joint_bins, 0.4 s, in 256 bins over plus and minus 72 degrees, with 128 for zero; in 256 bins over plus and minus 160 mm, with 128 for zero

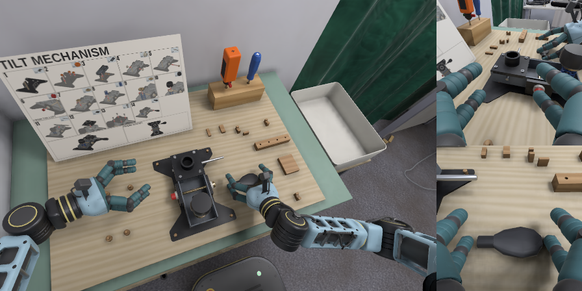R joints 15 25 -63 125 -26 -86 155, 439 -49 39, 82 0 -57, 0 -100 0, 92, tips 19 -54 131, 19 54 131, -19 52 132, -19 -54 131. L joints 38 72 -57 86 161 -61 -13, 492 247 125, 24 -94 -22, -97 -25 -1, 59, tips 19 38 131, 19 -38 131, -19 -37 132, -19 38 131. Torso joints 639. Base. Camera 253 182 692, 42 -25 -87, -33 -94 11

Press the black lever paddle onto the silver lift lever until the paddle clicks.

132 125 132 135 135 118 117 176 128 135 128 128 120 128 128 121 128 128 137 129 128 128 128 128 128 128 128 136 128 128 128 128 128 128 128 128 128 128 128 128 128 128 128 128
